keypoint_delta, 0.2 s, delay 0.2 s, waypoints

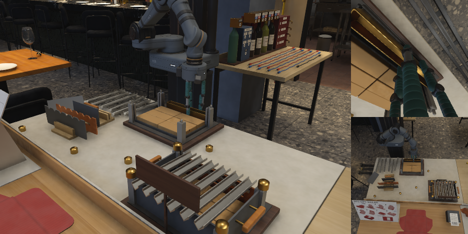R 75 492 1161, 0 100 0, 66 0 75, 47. Base. Camera 544, 0 41 91, 100 0 0

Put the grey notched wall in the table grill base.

R499496500497501495506501505 B500500500
